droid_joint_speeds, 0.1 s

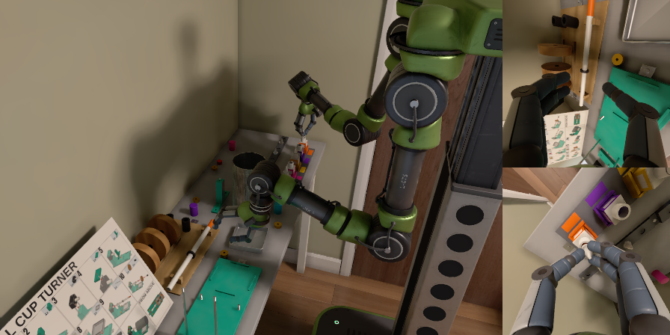R joints 37 14 92 -35 -104 -97, 427 -544 904, 8 7 -99, 64 76 11, 3, tips 0 -10 145, 12 10 146, -12 9 146. L joints -3 -8 119 0 -106 3, 506 202 929, 71 0 -71, -71 0 -71, 47, tips 0 33 145, 12 -31 147, -12 -31 147. Torso joints 684. Base. Camera 157 1104 1751, 25 -81 -53, -95 -30 2

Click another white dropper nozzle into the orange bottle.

[0.00, 0.00, 0.00, 0.00, 0.00, 0.00, 1.00, 0.000, 0.000, 0.000, 0.000, 0.000, 0.000, 0.000, 0.000, 0.000, 0.00, 0.00, 0.00, 0.00, 0.00, 0.00, 0.62, 0.000, 0.000, 0.000, 0.000, 0.000, 0.000, 0.000, 0.000, 0.000, 0.000, 0.000, 0.000, 0.00]
